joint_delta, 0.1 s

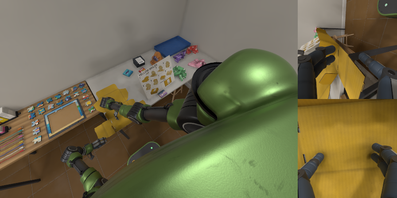R joints -25 34 37 -28 -100 -67, 516 -51 21, -26 4 -96, 2 100 4, 100, tips 0 -59 145, 12 58 147, -12 58 147. L joints 23 -3 81 20 -88 -116, 394 190 29, -2 -88 -47, 1 47 -88, 49, tips 0 33 145, 12 -33 146, -12 -33 147. Torso joints 716. Base. Camera 80 -40 926, 41 -30 -86, -59 -80 0

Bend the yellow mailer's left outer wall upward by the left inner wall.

R493531413494530530508t500497500i500500500m500509500 L489547437503517505501t500501500i500500500m500500500 T499
